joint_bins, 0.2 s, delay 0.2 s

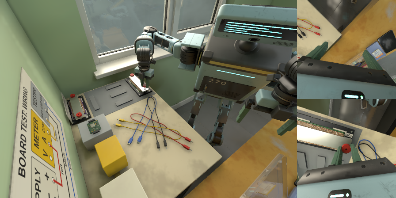R joints 110 117 -77 140 -83 89 -153, 241 -465 68, 0 1 -100, 7 100 1, 26. L joints 147 23 -92 95 -64 97 -107, 469 74 234, 0 0 -100, 0 100 0, 110. Torso joints 361. Base. Camera 864 -154 606, -66 -30 -69, -42 91 0

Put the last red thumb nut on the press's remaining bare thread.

128 127 127 128 127 127 128 38 128 128 128 128 128 128 128 255 128 128 128 128
